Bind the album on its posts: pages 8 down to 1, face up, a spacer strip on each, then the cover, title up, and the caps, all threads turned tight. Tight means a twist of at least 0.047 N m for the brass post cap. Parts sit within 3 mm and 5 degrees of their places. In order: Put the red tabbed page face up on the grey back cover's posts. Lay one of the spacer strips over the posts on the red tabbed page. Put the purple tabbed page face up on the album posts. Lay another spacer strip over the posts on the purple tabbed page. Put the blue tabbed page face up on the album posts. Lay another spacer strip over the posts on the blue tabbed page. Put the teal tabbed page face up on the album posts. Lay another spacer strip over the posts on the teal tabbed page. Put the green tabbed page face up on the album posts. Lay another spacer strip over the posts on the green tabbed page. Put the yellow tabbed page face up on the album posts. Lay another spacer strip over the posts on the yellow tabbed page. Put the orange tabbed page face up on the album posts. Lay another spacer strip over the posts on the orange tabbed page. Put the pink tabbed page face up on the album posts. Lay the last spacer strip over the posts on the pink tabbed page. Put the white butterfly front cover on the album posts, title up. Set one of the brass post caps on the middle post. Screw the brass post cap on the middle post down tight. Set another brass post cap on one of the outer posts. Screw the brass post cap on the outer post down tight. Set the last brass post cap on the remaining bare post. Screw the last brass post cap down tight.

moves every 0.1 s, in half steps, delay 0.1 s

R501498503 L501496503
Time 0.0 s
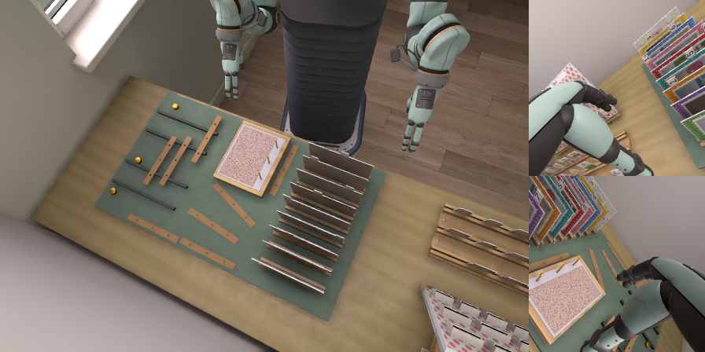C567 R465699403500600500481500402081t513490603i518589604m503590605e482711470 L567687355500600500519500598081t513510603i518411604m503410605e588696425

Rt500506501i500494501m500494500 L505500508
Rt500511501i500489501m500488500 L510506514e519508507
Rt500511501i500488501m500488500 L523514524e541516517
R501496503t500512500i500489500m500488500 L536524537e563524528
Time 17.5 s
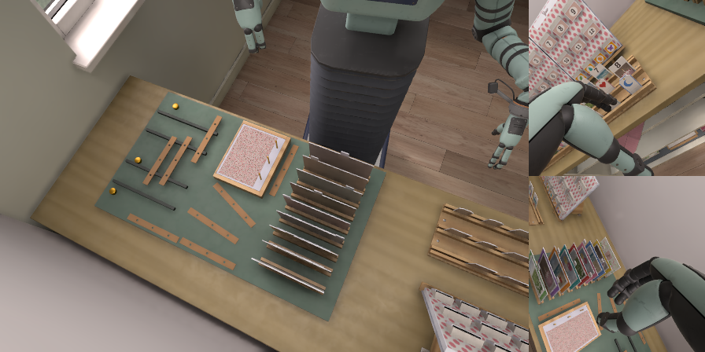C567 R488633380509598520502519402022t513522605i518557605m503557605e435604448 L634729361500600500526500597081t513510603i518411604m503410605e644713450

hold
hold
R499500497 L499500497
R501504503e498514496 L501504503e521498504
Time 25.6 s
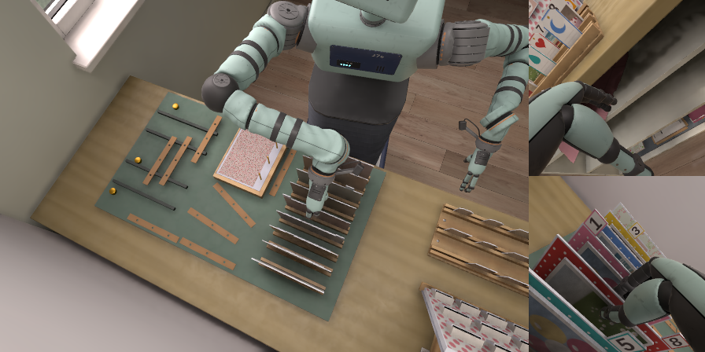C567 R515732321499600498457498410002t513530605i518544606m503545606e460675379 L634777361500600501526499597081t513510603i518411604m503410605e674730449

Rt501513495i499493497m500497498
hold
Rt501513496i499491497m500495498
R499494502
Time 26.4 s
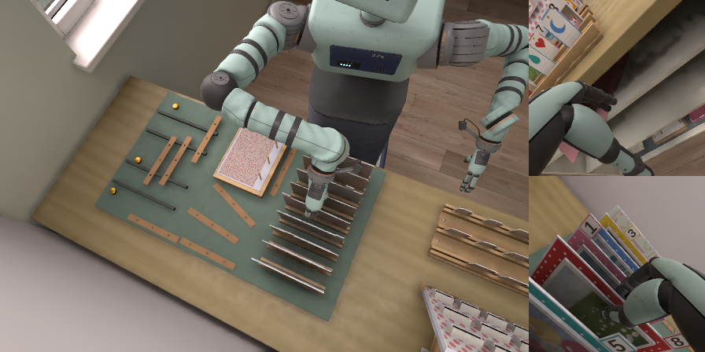C567 R514729321499600498457498410000t512531605i517544606m503544606e460674379 L634777361500600501526499597081t513510603i518411604m503410605e674730449

R454452516
R435452528
R418454536
R409456539
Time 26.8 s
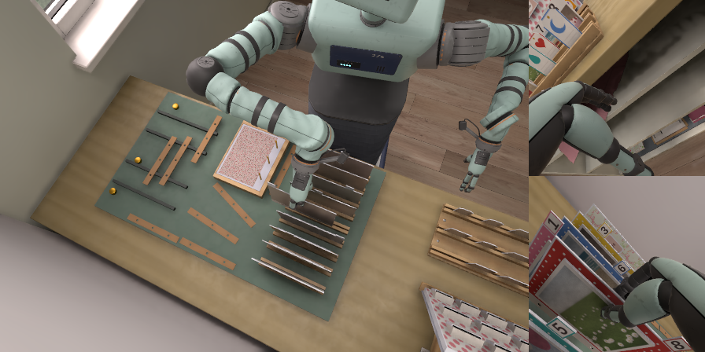C567 R503719325500600498457498410000t512531605i517544606m503544606e452669386 L634777361500600501526499597081t513510603i518411604m503410605e674730449

R405458542
R407460543503502499500
R411464543502504497500
R421472542504508490500
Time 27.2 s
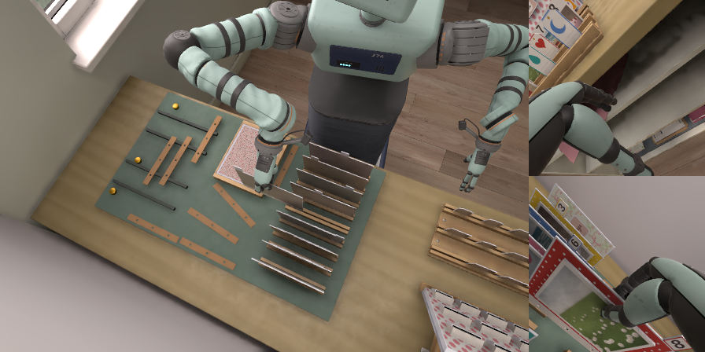C567 R483711334501600499456499410000t512531605i517544606m503544606e438665404 L634777361500600501526499597081t513510603i518411604m503410605e674730449

R431482542507512485500
R442490539507516481500
R449498539510520476500
R456502541510524473500
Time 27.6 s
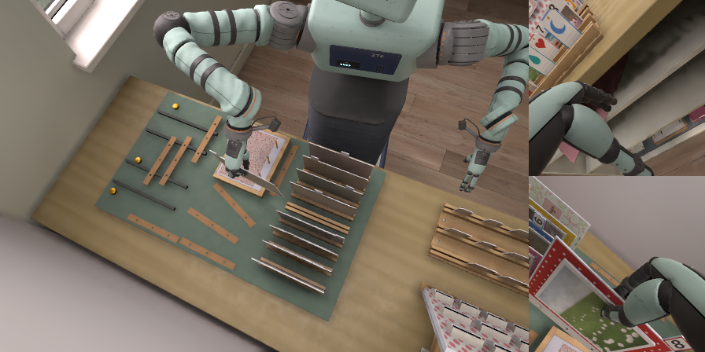C567 R468708342513599502448509415000t512531605i517544606m503544606e429666420 L634777361500600501526499597081t513510603i518411604m503410605e674730449

R458504540511524471500
R458504540511524471500
R457504539511524471500
R457506542511524471500
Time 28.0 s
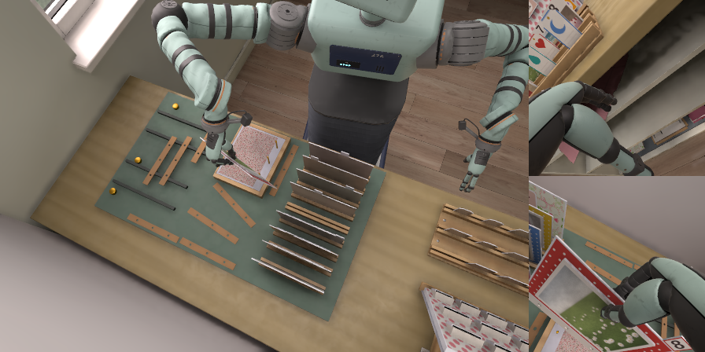C567 R460709351536593505437528427000t512531605i517544606m503544606e426668432 L634777361500600501526499597081t513510603i518411604m503410605e674730449

R457506542510524473500
R458504540510524473500
R460504541511522471500
R460506541511522471500
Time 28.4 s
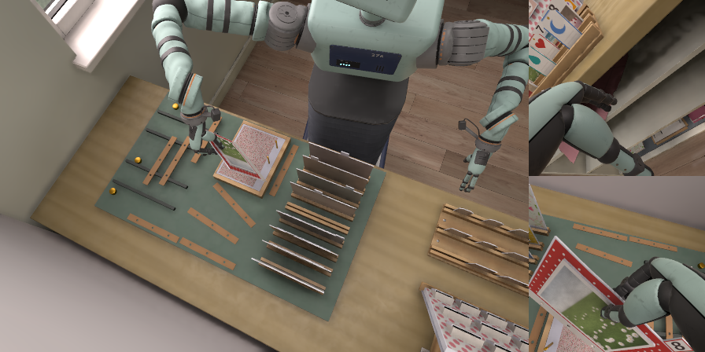C567 R451711360556583504434548442000t512531605i517544606m503544606e425670443 L634777361500600501526499597081t513510603i518411604m503410605e674730449

R458506540511524471500
R457506542511524471500
R459506543510524473500
R462506542510524473500
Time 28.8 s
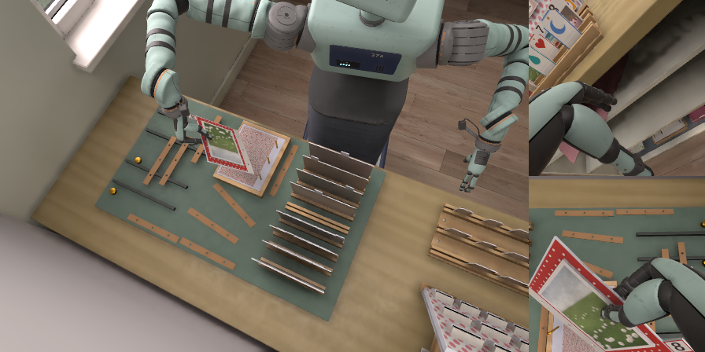C567 R442712368573568498437566459000t512531605i517544606m503544606e425670453 L634777361500600501526499597081t513510603i518411604m503410605e674730449

R465510540511522471500
R475516536511522471500
R483526534511524471500
R494534532510524473500
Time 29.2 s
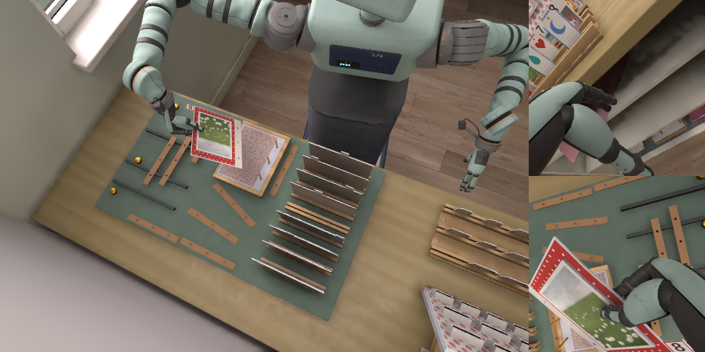C567 R435715376585551489448582475000t512531605i517544606m503544606e427670460 L634777361500600501526499597081t513510603i518411604m503410605e674730449

R506542528510522473500
R513546525511524471500
R514550523509524470500
R516550524508522472500
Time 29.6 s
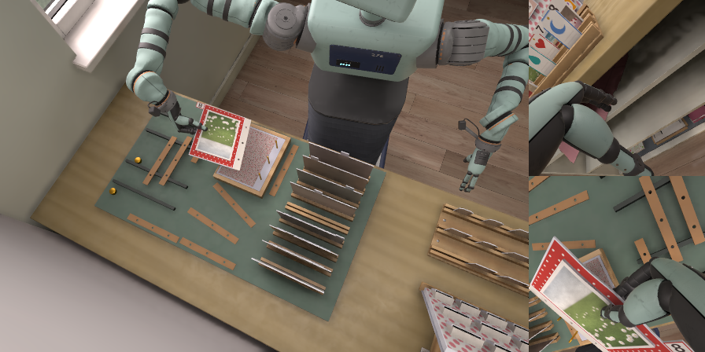C567 R437725381591533476464593490000t512531605i517544606m503544606e428670464 L634777361500600501526499597081t513510603i518411604m503410605e674730449

R516548524510522473500
R515544521510522476500
R514538519508518479500t500513495m501496498
R511528516506514483500
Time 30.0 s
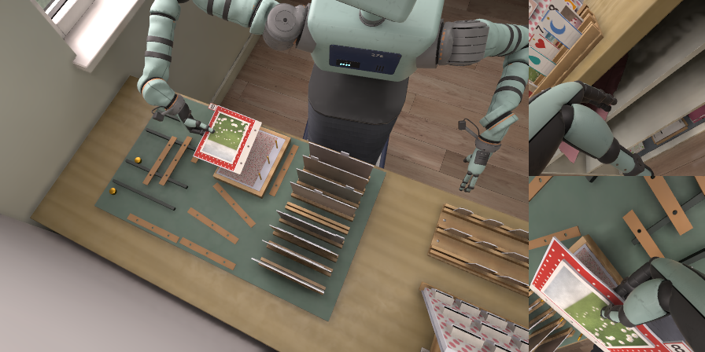C567 R440735385591517462483598501000t512531605i517544606m503544606e428670465 L634777361500600501526499597081t513510603i518411604m503410605e674730449

R507516511505510489500
R504506505
R502500501
R502498501500500500500
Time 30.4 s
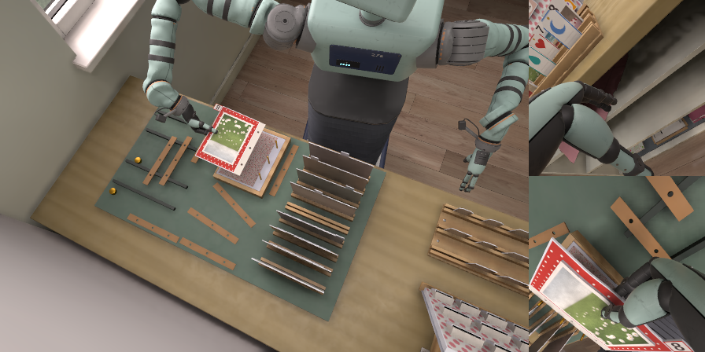C567 R441739387590511457490599505000t512532605i517544606m503545606e428671465 L634777361500600501526499597081t513510603i518411604m503410605e674730449

hold
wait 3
R503496502
hold
R502496501
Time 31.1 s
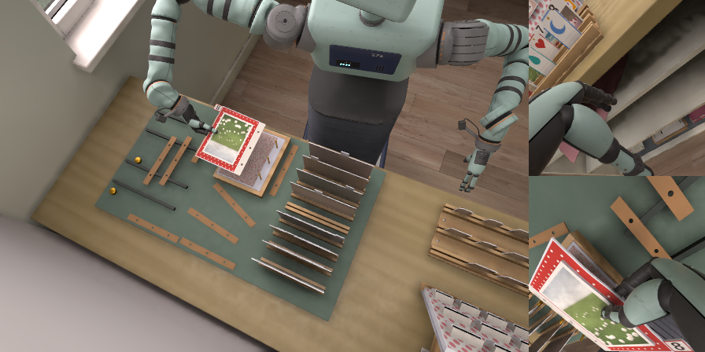C567 R441739387590511457490599505000t512532605i517544606m503545606e428671465 L634777361500600501526499597081t513510603i518411604m503410605e674730449

hold
hold
R509494496
R519494493501502503500
R532492490502504504500
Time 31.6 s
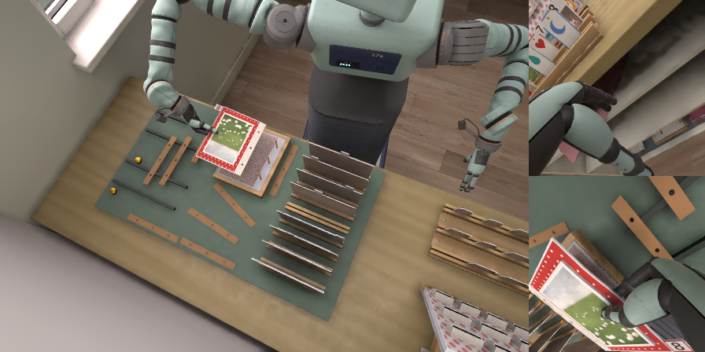C567 R442738387590511457490599505000t512532605i517544606m503545606e428671464 L634777361500600501526499597081t513510603i518411604m503410605e674730449

R541492483505504503500
R542494482503502502500
R538498484
R529504488
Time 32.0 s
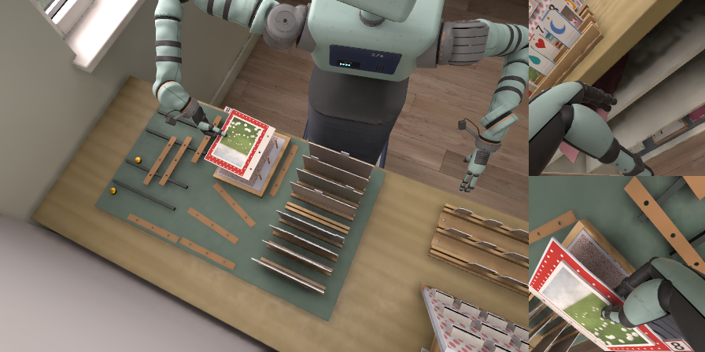C567 R450738383588515455488599508000t512532605i517544606m503545606e428670464 L634777361500600501526499597081t513510603i518411604m503410605e674730449

R519508493502500501500
R510508499t502513495
R504508500
R502510501
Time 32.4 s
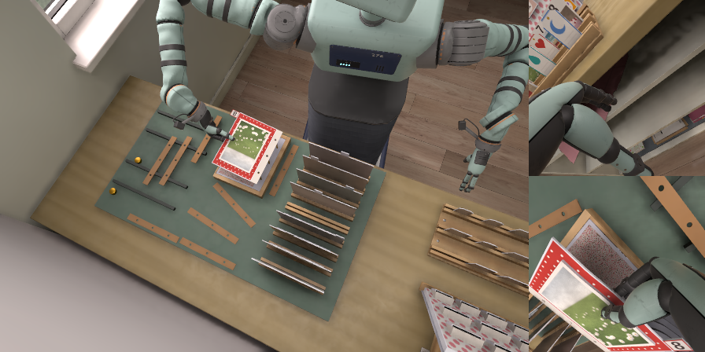C567 R454740381588515455487599509000t512532605i517544606m503545606e427671463 L634777361500600501526499597081t513510603i518411604m503410605e674730449

R501510503
R501510503
R502510501
R502508501
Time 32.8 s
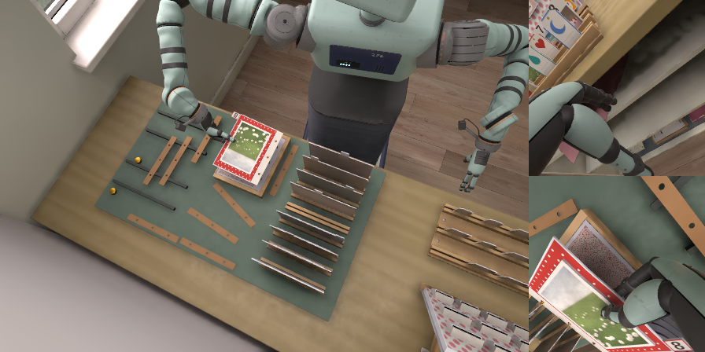C567 R454742381588515455487599509000t512532604i517544606m503545606e426671461 L634777361500600501526499597081t513510603i518411604m503410605e674730449

R502504501
hold
hold
hold
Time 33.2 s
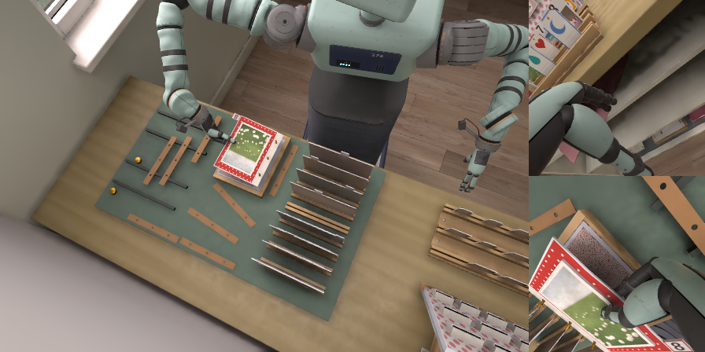C567 R454744381588515455487599509000t512532604i517544606m503545606e426672460 L634777361500600501526499597081t513510603i518411604m503410605e674730449

R501500503
R501504503
R502510501
R502516501
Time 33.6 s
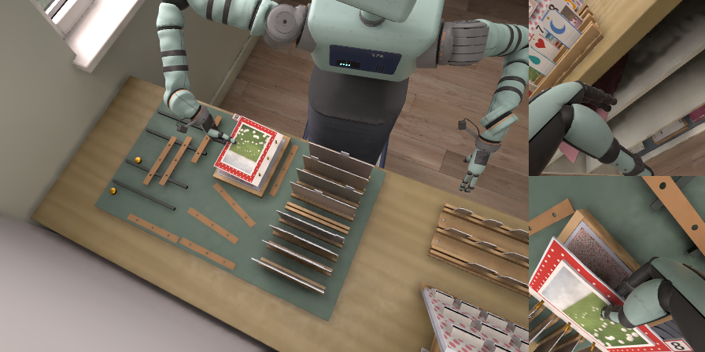C567 R454745381588515455487599509000t512532604i517544606m503545606e426672460 L634777361500600501526499597081t513510603i518411604m503410605e674730449

R501522503
R499522502
R500516500
R502508501
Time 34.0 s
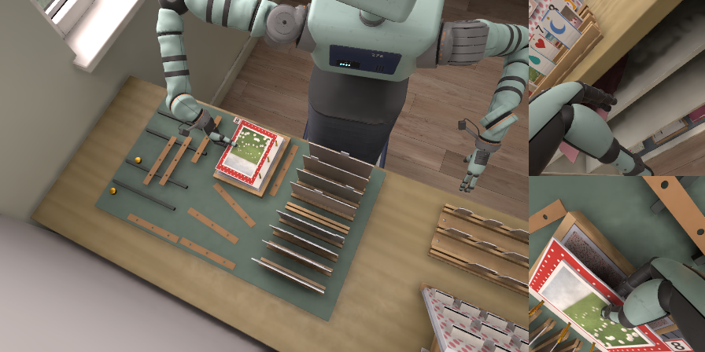C567 R454750381588515455487599509000t512531604i517544606m503544606e425674457 L634777361500600501526499597081t513510603i518411604m503410605e674730449

Rm500499499
hold
R502502501498500499500
hold
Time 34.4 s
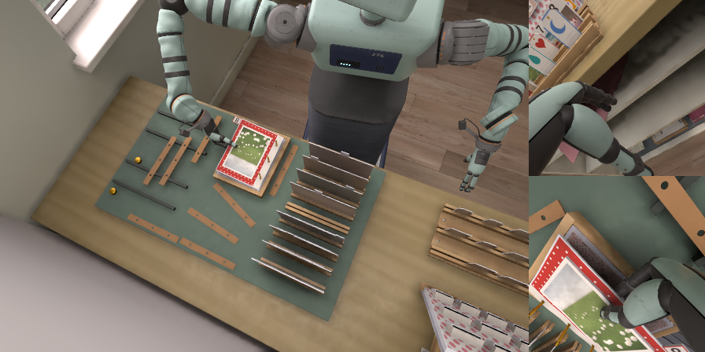C567 R454751381588516455486599509000t513531605i517544606m503542605e425674457 L634777361500600501526499597081t513510603i518411604m503410605e674731448

hold
R500498500500500500500
hold
hold
